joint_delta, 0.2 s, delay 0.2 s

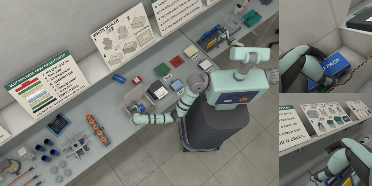R joints 23 13 -25 122 17 -66 106, 500 -20 1092, 46 80 -39, 89 -42 19, 70, tips 12 -2 105, 18 80 105, 3 80 105. L joints -21 17 88 82 109 -116 -13, 11 616 842, 23 -30 -93, -89 -46 -7, 59, tips 12 -7 105, 17 -79 106, 3 -78 105. Torso joints 314. Base. Camera -590 579 2524, 40 1 -92, -5 -100 -4

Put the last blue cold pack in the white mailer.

R500500500500500500500501t500500500i500500500m500500500 L458505493571564472587520t500513500i500493500m501493500
